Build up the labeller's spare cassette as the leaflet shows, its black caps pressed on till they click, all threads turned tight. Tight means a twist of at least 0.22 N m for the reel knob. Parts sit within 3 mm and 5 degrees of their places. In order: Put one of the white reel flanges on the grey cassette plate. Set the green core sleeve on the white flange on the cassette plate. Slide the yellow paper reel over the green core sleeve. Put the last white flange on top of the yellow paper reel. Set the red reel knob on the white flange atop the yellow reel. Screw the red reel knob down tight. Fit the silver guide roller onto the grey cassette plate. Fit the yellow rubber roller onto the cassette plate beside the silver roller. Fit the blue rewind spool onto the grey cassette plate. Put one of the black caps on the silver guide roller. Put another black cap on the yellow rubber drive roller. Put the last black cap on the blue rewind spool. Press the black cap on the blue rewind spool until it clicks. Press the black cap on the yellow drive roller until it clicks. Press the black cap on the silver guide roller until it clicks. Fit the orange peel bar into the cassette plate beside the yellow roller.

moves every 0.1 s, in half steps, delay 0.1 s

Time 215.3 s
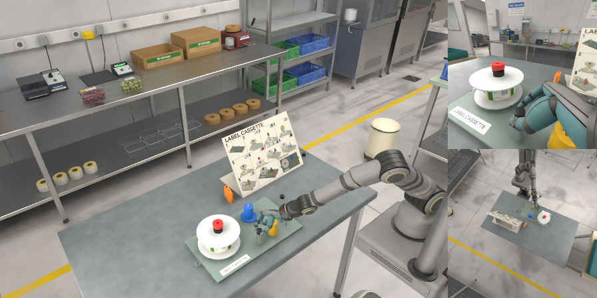C533 R523741472448575460437499578011t513522604i513554605m505538553e622656457

Rm500500505
Rm500500505
Rm500500502
Rm500500502
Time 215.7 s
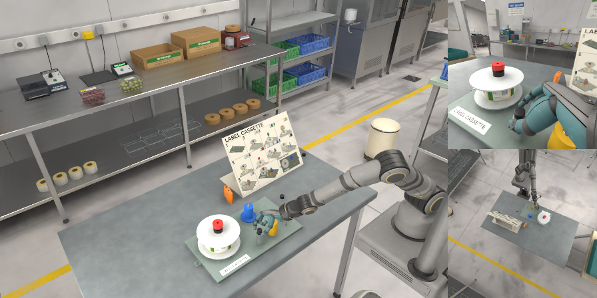C533 R523741472448575460437499578017t513519604i513559605m505538559e622656457

R503498503
R504494504
R512484511499502501500m500500501
R522474521i500501500
R537462543500508500500
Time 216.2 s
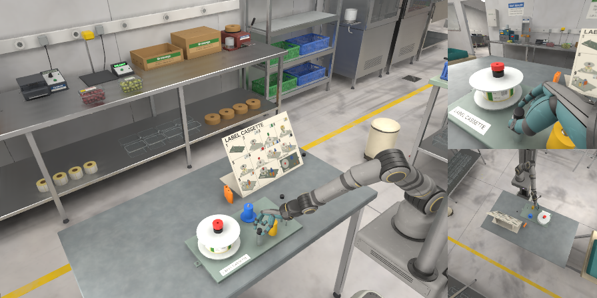C533 R523740473448575460438499578017t513519604i513559605m505537561e623656457

R549458568500514500500t500499500m500499501
R559466592499522499500
R564480610499528499500i500501500
R566500620499532499500t500499500
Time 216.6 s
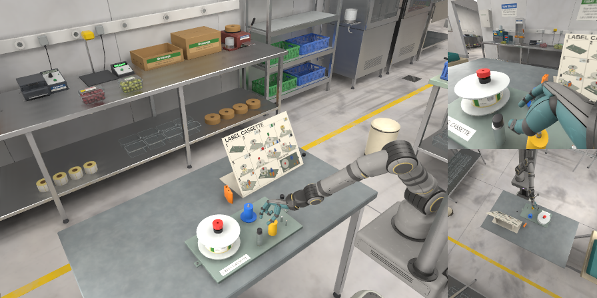C533 R530734482445575463444499583017t513519604i513560605m505537562e629649460

R566518623500532500500t500499500
R567532624500534500500e486508509
R567542624500534500500t500498500i500501500
R566546623500534500500t500499500
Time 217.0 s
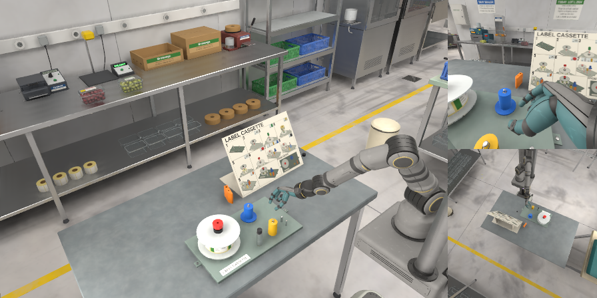C533 R542736503439575474460500592018t513518604i513561605m505536562e630648463

R564546621500534500500t500499500
R566548620501534499500t500499500
R566548617501532499500
R558550607500530500500e458538532
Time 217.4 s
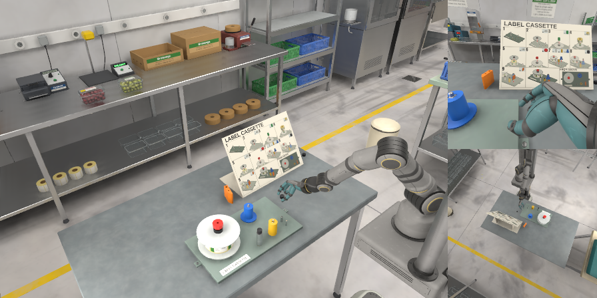C533 R553744525435575487480500598020t513517604i513562605m505536562e625652467

R551550592500526500500e460542531
R534544566499518499500e467538524
R522532540500512500500e478528515
R510518521500506500500e487516507
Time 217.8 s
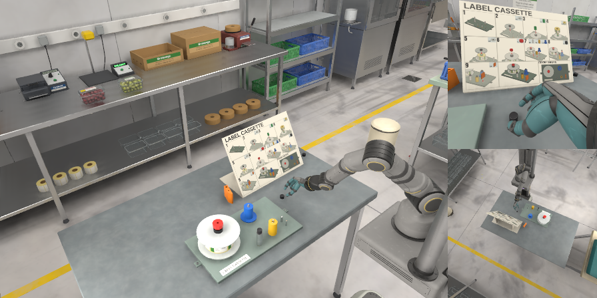C533 R561752541434575497495500600020t513516604i513562605m505536562e618658473

R506508508
hold
hold
R499502501
R494506500
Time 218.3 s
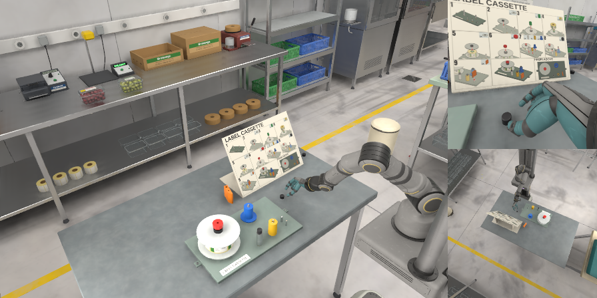C533 R563755544434575499498500600020t513516604i513562605m505536562e617660474

R487514502
R482520502
R479526502
R480526501
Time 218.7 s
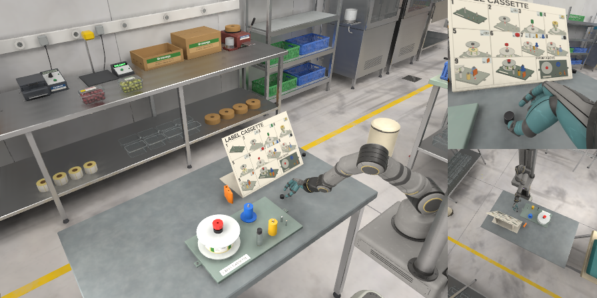C533 R561757544434575499498500600020t513516604i513562605m505536562e615662474

R484522499
R489514500
R494508500
hold
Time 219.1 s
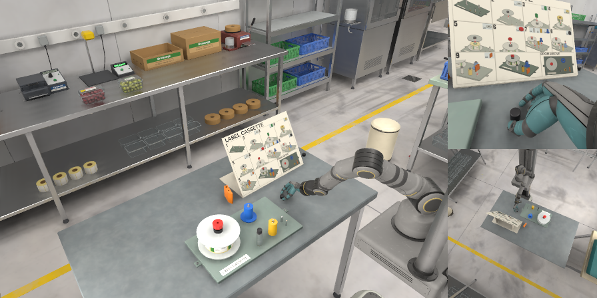C533 R558761544434575499498500600020t513516604i513562605m505536562e612666474

hold
Rt500502500i500498500
Rt500508500i500492500
Rt500511500i500488500
Rt499509500i500492500
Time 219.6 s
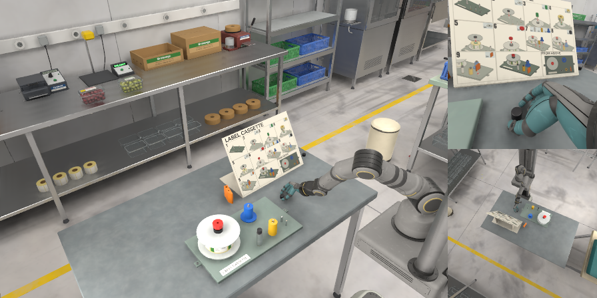C533 R557761544434575498498500600017t513518604i513560605m505536562e612667474

Rt499504499i500496499
Rt500507498i501493497m500500497
Rt500505498i501494498
R500492503t500505499
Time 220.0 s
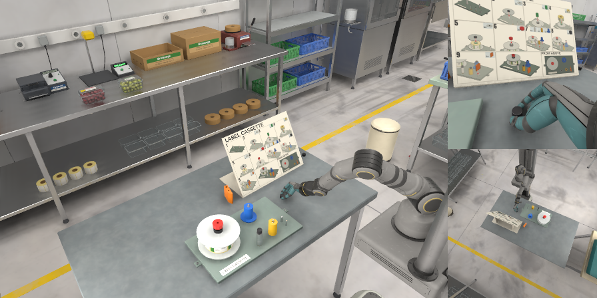C533 R557761544434575499498500600007t513525604i513553605m505536561e612667474

R500482503m500500497
R501462501
R501446501i500496499m500500497
R501444501
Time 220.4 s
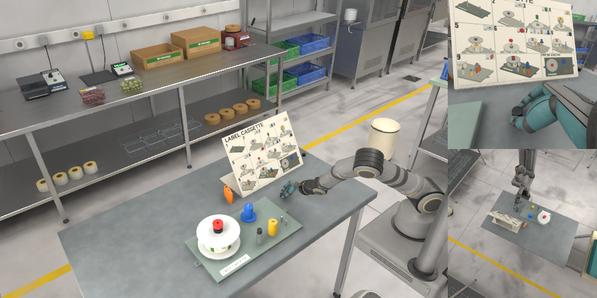C533 R557759544434575499498500600007t513525604i513553605m505537558e614665474

R501454501
R501472501
hold
hold
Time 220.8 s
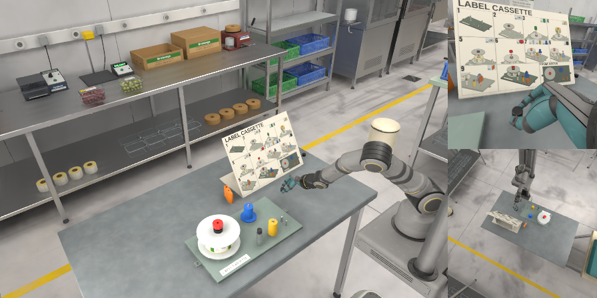C533 R557750544434575499498500600007t513525604i513553605m506537556e618659474

hold
R495494487500498500500
R489488471500494500500
R481478441500488500500e516482466
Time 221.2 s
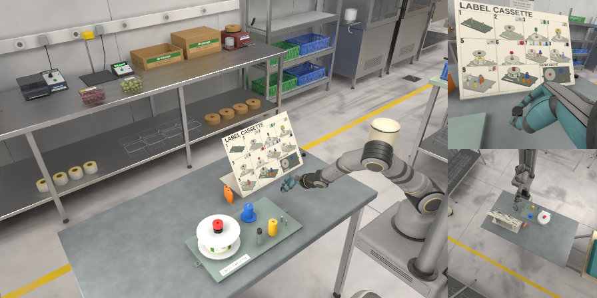C533 R557750543434575498497500600007t513525604i513553605m506537556e618658473

R475470416500482500500e524474454
R467464395499478501500e532470448
R464460386499476501500e538470448
R461458384497476500500e540472449
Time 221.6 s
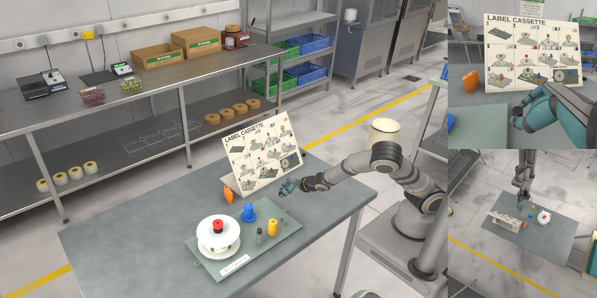C533 R552745528434575491487500599007t513525604i513553605m506537556e622655466

R463458382499476499500e540474452
R461458381500476500500
R463460382500476500500
R464468389499476501500
